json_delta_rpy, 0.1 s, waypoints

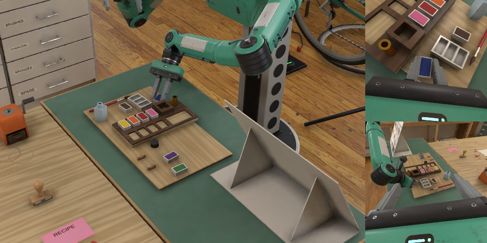R 528 -126 1075, 42 86 -31, 91 -37 19, 110. L 572 120 836, 65 27 -71, 39 -92 0, 25. Camera 1593 1439 1975, -52 -61 -60, -76 65 0

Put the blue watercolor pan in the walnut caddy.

{"right": {"position": {"x": 0.1, "y": -0.4, "z": 0.0}, "rotation": {"roll": 0.0, "pitch": -0.1, "yaw": 0.0}}, "left": {"position": {"x": 2.4, "y": 1.9, "z": 27.7}, "rotation": {"roll": -0.2, "pitch": -0.1, "yaw": -0.2}, "grip": 0.15}}
